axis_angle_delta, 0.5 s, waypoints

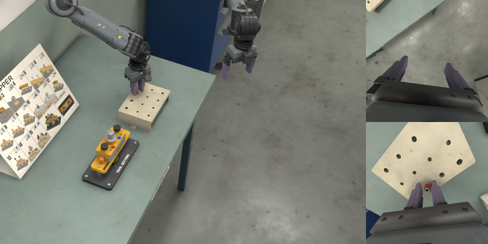R 225 -246 82, 0 0 -100, 19 -98 0, 26. L 490 29 293, 0 0 -100, 0 100 0, 94. Base. Camera 1588 -898 1461, -58 38 -72, 47 88 8

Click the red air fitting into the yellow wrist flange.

right position: 0.0 0.0 -0.1; rotation: 0.58 -0.82 -0.03 0.1; gripper: 0.1
left position: 0.0 0.0 0.0
base: 0.0 0.0 0.0
